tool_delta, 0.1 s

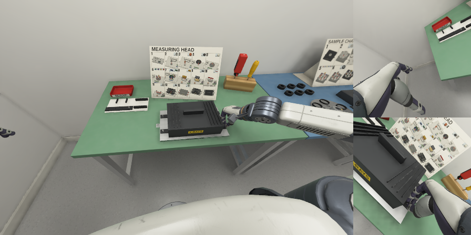R 240 465 361, -1 100 0, -30 0 95, 1, tips 15 37 124, 24 53 126, 6 53 125, -10 41 63, -22 40 57. L -521 320 155, -1 100 0, 42 0 -91, 96, tips 15 12 123, 23 -106 124, 7 -106 126, -10 -41 66, -22 -39 59. Base. Head -13 49. Camera 508, 0 76 66, 100 0 0

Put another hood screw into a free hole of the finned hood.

R500500502499499501499t500502499i499498499m500499500r500500500l500500500 L500500500t500500500i500500500m500500500r500500500l500500500 B500500500
